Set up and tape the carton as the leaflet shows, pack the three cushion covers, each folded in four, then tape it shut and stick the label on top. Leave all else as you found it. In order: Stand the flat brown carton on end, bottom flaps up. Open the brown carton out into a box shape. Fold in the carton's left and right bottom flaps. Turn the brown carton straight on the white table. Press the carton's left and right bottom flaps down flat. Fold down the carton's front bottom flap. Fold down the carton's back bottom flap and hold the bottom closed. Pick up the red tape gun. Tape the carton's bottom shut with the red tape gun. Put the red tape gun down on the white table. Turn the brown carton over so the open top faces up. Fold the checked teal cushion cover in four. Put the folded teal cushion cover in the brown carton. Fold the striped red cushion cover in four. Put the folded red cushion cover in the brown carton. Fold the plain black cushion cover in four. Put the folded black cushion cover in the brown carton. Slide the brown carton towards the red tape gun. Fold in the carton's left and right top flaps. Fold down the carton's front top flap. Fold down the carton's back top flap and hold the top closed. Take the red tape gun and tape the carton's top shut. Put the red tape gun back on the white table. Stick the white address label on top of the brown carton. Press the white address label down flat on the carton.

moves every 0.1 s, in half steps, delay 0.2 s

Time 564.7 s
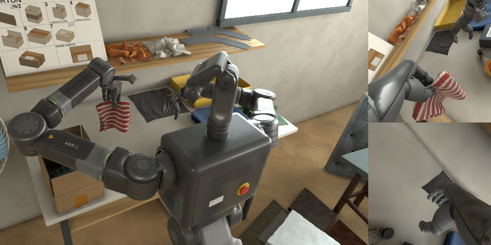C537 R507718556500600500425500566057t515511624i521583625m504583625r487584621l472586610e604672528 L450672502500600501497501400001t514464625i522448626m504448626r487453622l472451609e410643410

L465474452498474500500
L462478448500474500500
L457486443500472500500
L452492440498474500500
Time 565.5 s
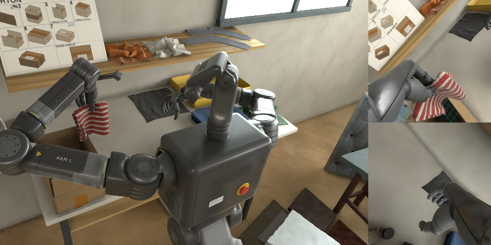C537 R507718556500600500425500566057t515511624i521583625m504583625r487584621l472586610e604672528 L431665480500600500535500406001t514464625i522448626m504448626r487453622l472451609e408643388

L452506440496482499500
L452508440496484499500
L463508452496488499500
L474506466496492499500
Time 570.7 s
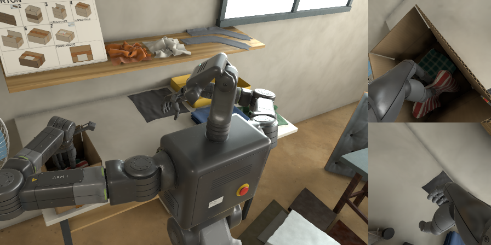C537 R507718556500600500425500566057t515511624i521583625m504583625r487584621l472586610e603672529 L419719456522593470549463421001t514464625i522448626m504448626r487453622l472451609e409657373

hold
hold
L496500509500498498500
L489504518e495496519
L486508525
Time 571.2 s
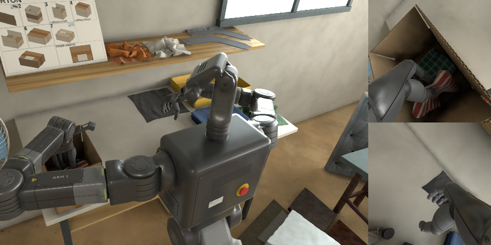C537 R507718556500600500425500566057t515511624i521583625m504583625r487584621l472586610e603672529 L419719456522593470549463421001t514464625i522448626m504448626r487453622l472451609e409657374

L486508525502500500500
L488508523
L489508520502500500500
L489510520
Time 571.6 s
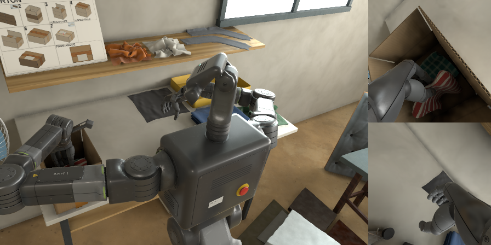C537 R506718556500600500425500566057t515511624i521583625m504583625r487584621l472586610e603672529 L416721461524593470549462421001t514464625i522448626m504448626r487453622l472451609e408657379

L487512521504500501500
L487512519505500503500
L489512518507500505500
L489514518507500505500
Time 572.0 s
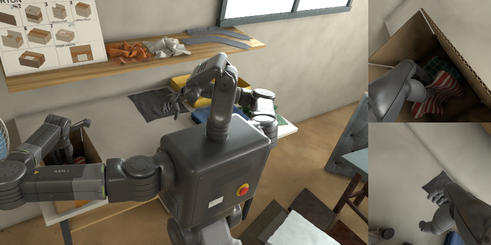C537 R506718556500600500425500566057t515511624i521583625m504583625r487584621l472586610e603672529 L413724466524593472549464421001t514464625i522448626m504448626r487453622l472451609e407659382

L491514516507498505500
L496508509
L500500502502500502500
hold
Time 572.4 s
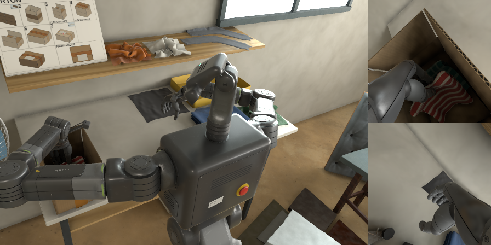C537 R506718556500600500425500566057t515511624i521583625m504583625r487584621l472586610e603672529 L410728470521595476550469419001t514464625i522448626m504448626r487453622l472451609e407660384

hold
hold
L497504505504500501500
L494510511507500503500
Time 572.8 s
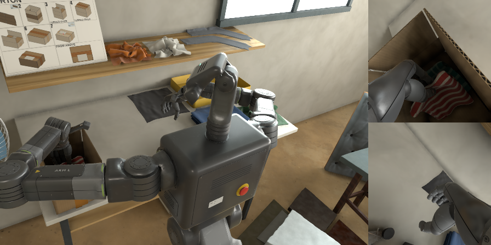C537 R507718556500600500425500566057t515511624i521583625m504583625r487584621l472586610e604672529 L410728470521595477550470419001t514464625i522448626m504448626r487453622l472451609e407660384

L492514514509500504500
L494516511511500504500
L494520509511498506500
L493520507511498506500
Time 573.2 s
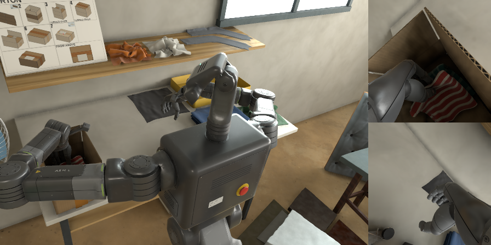C537 R506718556500600500425500566057t515511624i521583625m504583625r487584621l472586610e603672529 L408731473518597483551476417001t514464625i522448626m504448626r487453622l472451609e407661384

L497520505511500506500
L496520503512500508500
L500512500507500505500
hold
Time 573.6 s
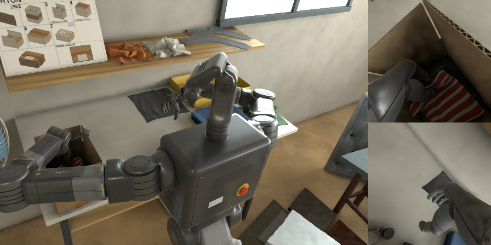C537 R506718556500600500425500566057t515511624i521583625m504583625r487584621l472586610e604672529 L407735475515598490552484416001t514464625i522448626m504448626r487453622l472451609e408663383

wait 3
Lt503476491
Lt502485494i499506497m500500498r500494500l499494501
L502496500t501501498i499491500m499489499r500487501l498485501
Lt501513499i499483500m500486499r500479500l499478500
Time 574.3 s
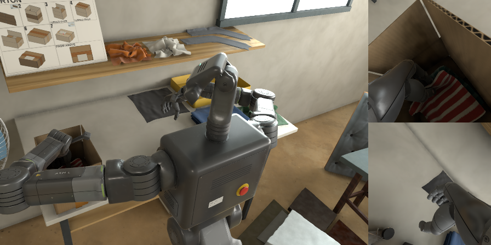C537 R506718556500600500425500566057t515511624i521583625m504583625r487584621l472586610e603672529 L407736475513599492552486416001t514463625i522448626m504447626r487451622l472450610e408664382

Lt501516500i499482499m500485500r501486499l501485499
Lr501492499l501492499
Lt500505500i500496499r500495500l501495499
Lr500496500
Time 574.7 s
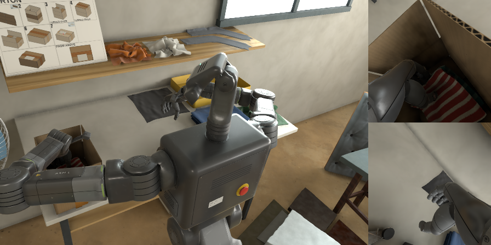C537 R506718556500600500425500566057t515511624i521583625m504583625r487584621l472586610e603672529 L407736475513599492552486416030t515475624i521431625m504431625r487433622l472430610e408664382

hold
hold
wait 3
L500488500
L500478500502500502500
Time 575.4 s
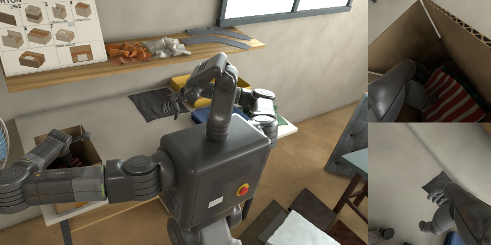C537 R506718556500600500425500566057t515511624i521583625m504583625r487584621l472586610e603672529 L407736475513599492552486416035t515478624i521429625m504429625r488428622l472426609e408664382

L500468500
L500460500502500502500e499482496
L502456500502500502500
L504456499503500504500
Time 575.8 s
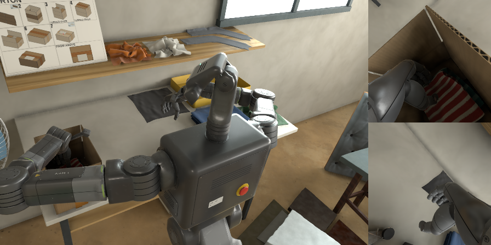C537 R506718556500600500425500566057t515511624i521583625m504583625r487584621l472586610e604672529 L406731475512599493552488416035t515478624i521429625m504429625r488428622l472426609e408662381

L506458497503500504500
L507456495503500504500
L508456490501500504500
L510460490501500506500
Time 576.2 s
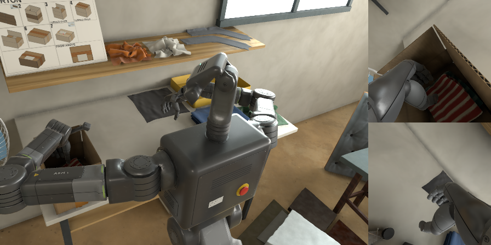C537 R507718556500600500425500566057t515511624i521583625m504583625r487584621l472586610e603672529 L406723475510599495553490416035t515478624i521429625m504429625r488428622l472426609e408660379

L509466492
L507476493501502504500
L505486495
L504494497500500500500
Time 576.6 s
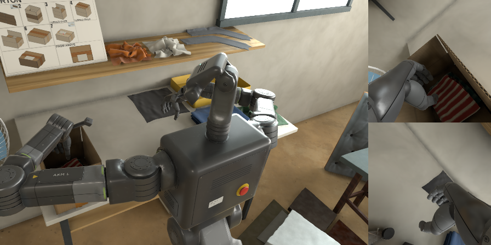C537 R507718556500600500425500566057t515511624i521583625m504583625r487584621l472586610e603672529 L408715473507600496553493415035t515478624i521429625m504429625r488428622l472426609e408657376

hold
hold
R506494499 L504482497500500502500t500506500i500493500m500493500r500493500l500494500
R508490499500502500500 L505460495501500504500t500512500i500488500m500488500r500488500l500488500
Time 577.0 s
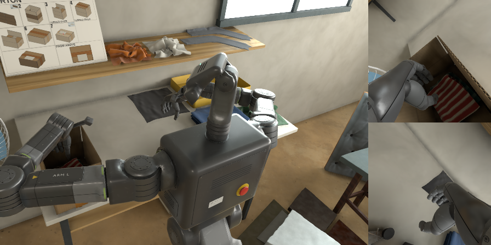C537 R506718556500600500425500566057t515511624i521583625m504583625r487584621l472586610e603672529 L408714473507600496553493415035t515478624i521429625m504429625r488428622l472426609e408657376

R511484496500504500500 L509436494501500506500
R513478494500504500500 L511422494501500508500t500506500
R510472490500504500500 L516418501503502508500
R503468483500504500500 L524424510505504505500
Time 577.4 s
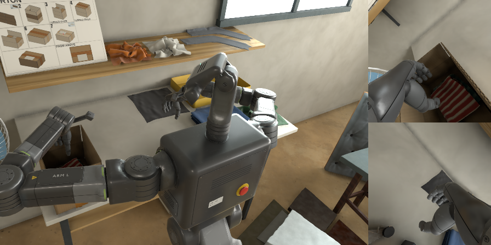C537 R508715555500600500427500568057t515511624i521583625m504583625r487584621l472586610e605671529 L409703472503600497553496415057t515489624i521417625m504417625r488417622l472414609e409655375

R500468480500504500500 L541440525505506503500e494478525
R498470480 L553460537502508502500
R499474484500502500500 L560478548500508500500
R499480486 L559492558500508500500
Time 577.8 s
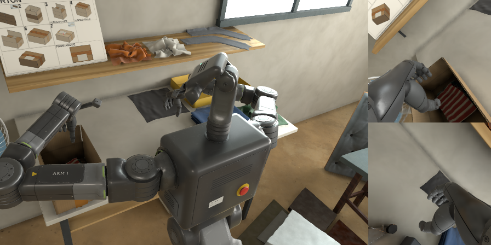C537 R508709552500600500428500570057t515511624i521583625m504583625r487584621l472586610e605669529 L417690477500600500549500413058t515490624i521417625m504417625r488416622l472414609e408651380

R500482490 L554498563500506500500
R501484492500502500500 L551498566500506500500
R500484490 L545500569502506500500e504494579
R500482488500502500500 L537508571502506500500e510492577
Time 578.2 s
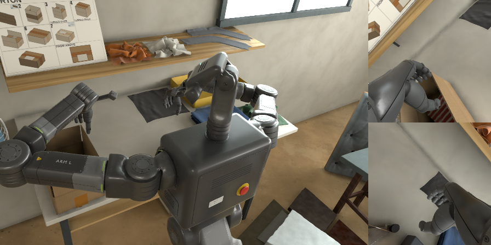C537 R508705549500600500429500571057t515511624i521583625m504583625r487584621l472586610e604667529 L428689490500600499545500411058t515490624i521417625m504417625r488416622l472414609e407650397

R501484486 L529520570
R500482488 L520532567502504500500
R502492487500502500500 L511552563500504500500
R500486490 L504552558
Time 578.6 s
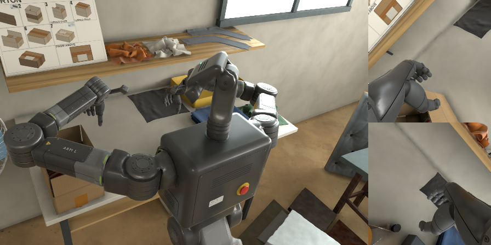C537 R508702547500600501430500571057t515511624i521583625m504583625r487584621l472586610e604666530 L434693504500600500542500409058t515490624i521417625m504417625r488416622l472414609e409649409

R501488492 L500544545502502502500
R501492494 L497532531
L499516514
hold
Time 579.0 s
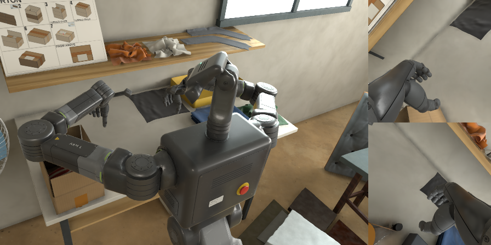C537 R508701546500600500431500572057t515511624i521583625m504583625r487584621l472586610e603666530 L435703516500600500540500408058t515490624i521417625m504417625r488416622l472414609e412654420

L500498498500500500500
L499498496
hold
hold
hold
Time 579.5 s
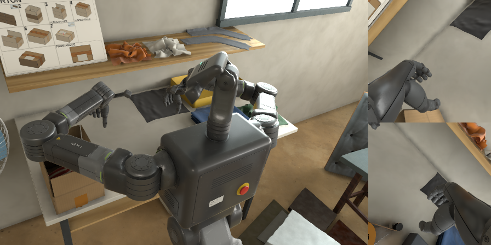C537 R508701546500600500431500572057t515511624i521583625m504583625r487584621l472586610e603666530 L435704517500600500540500408058t515490624i521417625m504417625r488416622l472414609e412656421

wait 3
L500498498 B502496495
B507486481
B513473463
B517464450
B517462447
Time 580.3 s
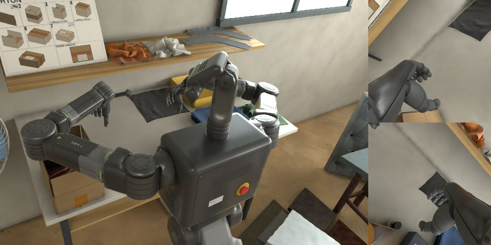C537 R514700549501600501433500574057t515511624i521583625m504583625r487584621l472586610e613666531 L439704523501600501537500407058t515490624i521417625m504417625r488416622l472414609e416656434

B515468456
R496494489500500500500 B510480473
R489490484
hold
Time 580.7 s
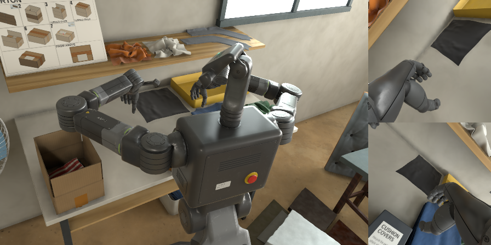C537 R542702567500600500444500583057t515511624i521583625m504583625r487584621l472586610e633666533 L466705550499600499524499403058t515490624i521417625m504417625r488416622l472414609e426656459

L490498490
hold
hold
hold
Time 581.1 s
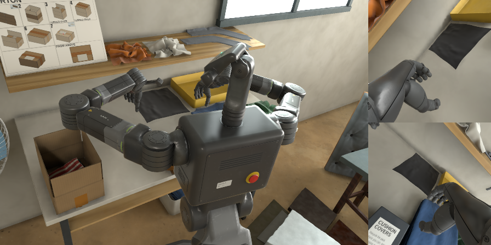C537 R543700565500600501445500583057t515511624i521583625m504583625r487584621l472586610e635666533 L466704550500600500523500403058t515490624i521417625m504417625r488416622l472414609e427656461

hold
hold
hold
hold
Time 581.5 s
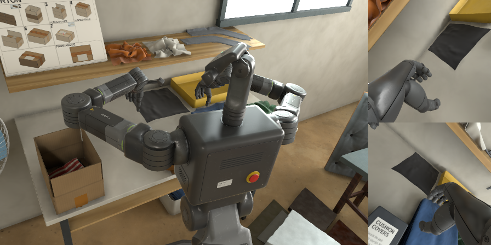C537 R545701567500600500445500584057t515511624i521583625m504583625r487584621l472586610e635666533 L467705552500600500523500403058t515490624i521417625m504417625r488416622l472414609e427656462

L501510508
L502522520
L504538534
L506546544
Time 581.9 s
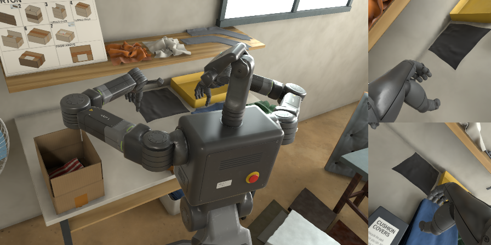C537 R544701566500600500445500584057t515511624i521583625m504583625r487584621l472586610e635666533 L467705552500600500523500403058t515490624i521417625m504417625r488416622l472414609e428656462

L508552545500498500500
L508550545
L510550545502498500500
L511548547502496500500
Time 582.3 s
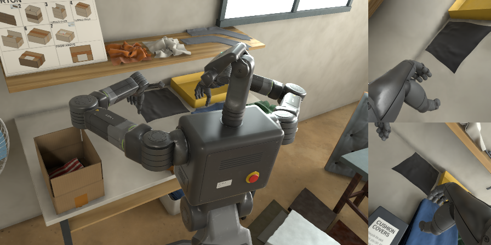C537 R544701567500600500445500584057t515511624i521583625m504583625r487584621l472586610e635666533 L468715561500600499523499403058t515490624i521417625m504417625r488416622l472414609e433661469

L513548548e544522541
L516550546502496502500e546520538
L518546545502496502500
L521548547500496500500
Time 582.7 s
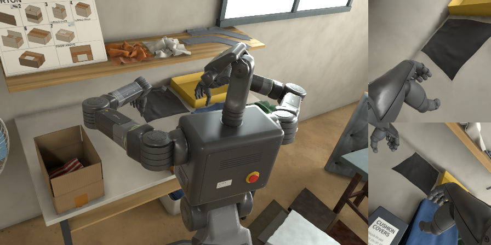C537 R544701566500600500445500584057t515511624i521583625m504583625r487584621l472586610e635666533 L471726571501600499525499403058t515490624i521417625m504417625r488416622l472414609e441667477

L521544549502496500500
L522542545502494502500
L519534535
L515524526502496500500
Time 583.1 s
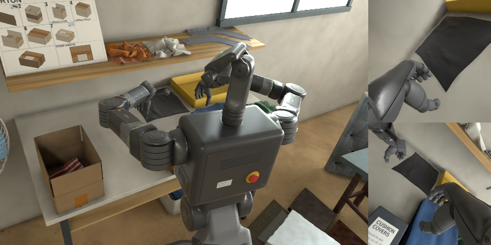C537 R544701567500600500445500584057t515511624i521583625m504583625r487584621l472586610e635666533 L475738583500600499528499404058t515490624i521417625m504417625r488416622l472414609e457674487

L506510513
hold
hold
hold
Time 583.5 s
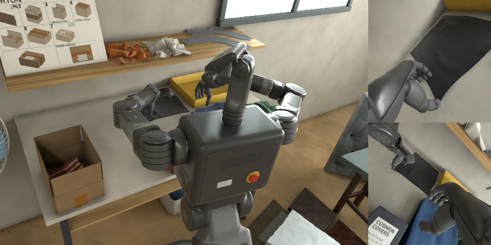C537 R545701567500600500445500584057t515511624i521583625m504583625r487584621l472586610e635666533 L478743588500600500531500405058t515490624i521417625m504417625r488416622l472414609e464676490

L500506502
L501512506
L503516508
L503514508
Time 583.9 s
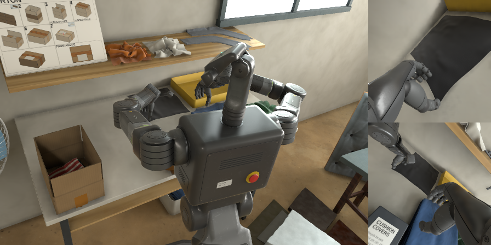C537 R544701566500600500445500584057t515511624i521583625m504583625r487584621l472586610e635666533 L478744588500600500531500405058t515490624i521417625m504417625r488416622l472414609e465677491

L503514508
L501512508
hold
L500502498
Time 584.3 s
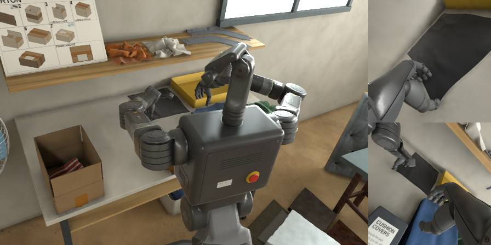C537 R544701567500600500445500584057t515511624i521583625m504583625r487584621l472586610e635666533 L479747591500600500531500405058t515490624i521417625m504417625r488416622l472414609e470678492

hold
Lm500498501
Lt500496501i500504501m500502501r500503500l500504500
Lt500494501i500506501m500504501r500505500l500506500
L499502496t500495500i500505500m500505500r500505500l500506500
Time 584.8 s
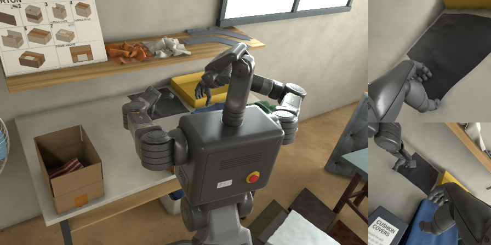C537 R544701566500600500445500584057t515511624i521583625m504583625r487584621l472586610e635666533 L479748591500600500531500405058t515490624i521417625m504418625r488416622l472414609e472679492

Li500505500m500505500r500505500l500506500
Lt501496500i500506500m500505500r500505500l500506500
Lt501496500m500505500r500505500l500506500
Lt500495500i500506500m500505500r500505500l500506500
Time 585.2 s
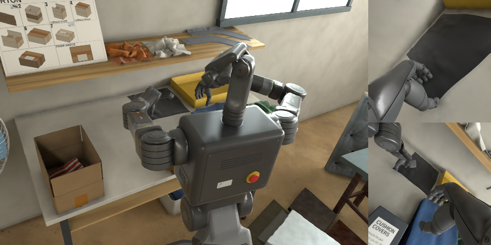C537 R544701567500600500445500584057t515511624i521583625m504583625r487584621l472586610e635666533 L479747591500600500531500405048t514486624i521423626m504423625r488423622l472423609e472679493

Lt500495500i500506500m500505500r500505500l501506500
Lt500495500i500506500m500505500r500505500l501506500
Lt500495500i500507500m500505500r500505500l500505500
Lt500494500i500507500m500505500r500505500l500505500
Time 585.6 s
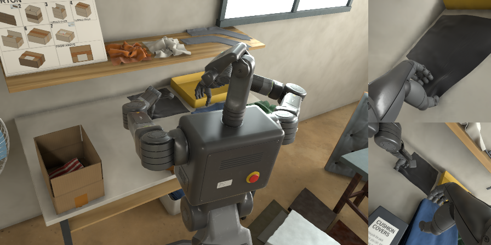C537 R544701566500600500445500584057t515511624i521583625m504583625r487584621l472586610e635666533 L479747592500600501531501405037t515481625i521429626m504430625r488430622l472431609e472679493

Lt500494500i500507499m500505500r500505500l500505500
Lt501494500i500508499m500505500r500505500l500505500
Lt501494500i500507500m500505500r500505500l500504500
Lt501493500i500505500m500505500r500505500l500504500
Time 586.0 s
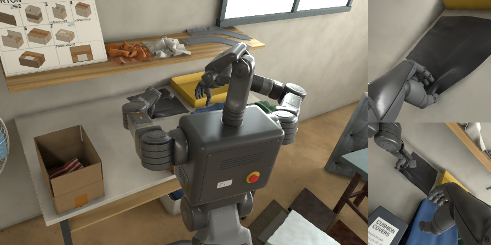C537 R544701566500600500445500584057t515511624i521583625m504583625r487584621l472586610e635666533 L479747592500600501531501405026t514476625i521435626m504435625r488435622l472437609e472679493

Lt500493500i500506500m500505500r500505500l500505500
Lt500493500i500507500m500505500r500505500l500505500
Lt500493499i500507499m500505500r500505500l500505500
Lt500493500i500508499m500505500r500505500l500505500
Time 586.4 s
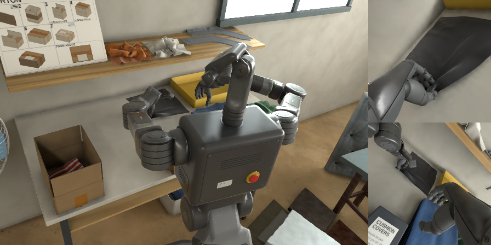C537 R544701567500600500445500584057t515511624i521583625m504583625r487584621l472586610e635666533 L479747591500600501531500405013t515470625i521442626m504442625r488442622l472442609e472679493

Lt500493499i500508498m500505499r500505500l500505500
Lt500497499m500506499r500506500
Lm500506500r500505500
Lt501493498i499503499m500501499
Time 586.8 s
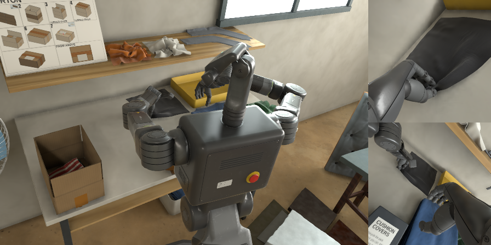C537 R544701566500600500445500584057t515511624i521583625m504583625r487584621l472586610e635666533 L479747592500600501531501405003t515465626i522448626m504446626r488448622l472449609e472678493

Lt501485496i499505498m500501498
Lt502478493i499509496m500503497
Lt502477493i499510496
Lm501505498
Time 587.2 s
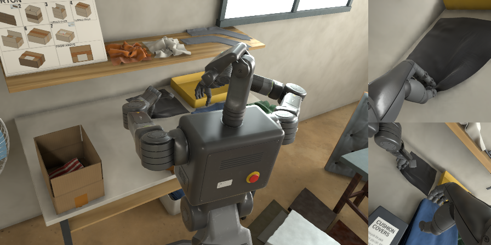C537 R544701566500600500445500584057t515511624i521583625m504583625r487584621l472586610e635666533 L479747591500600500531500405002t515465625i521449626m504447625r488453622l472451609e472679493

hold
Lt502480492i498512495
Lm500506497
hold
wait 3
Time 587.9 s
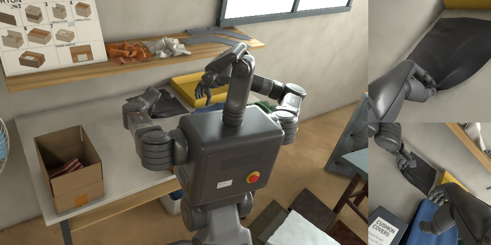C537 R544701566500600500445500584057t515511624i521583625m504583625r487584621l472586610e635666533 L479747591500600500531500405000t515463625i522448626m503447625r488453622l472451609e472679493

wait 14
L497494492
L494486491
L492480491
L494476491
L494474491
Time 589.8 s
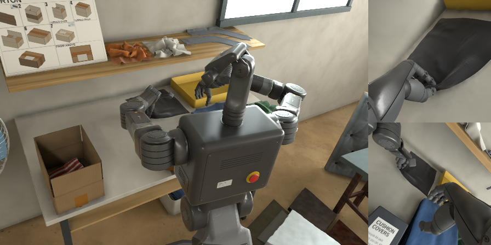C537 R544701567500600500445500584057t515511624i521583625m504583625r487584621l472586610e635666533 L479746591500600500531500405000t515462625i522448626m503447625r488453622l472451609e470678492

L496476491
L497484492
hold
hold
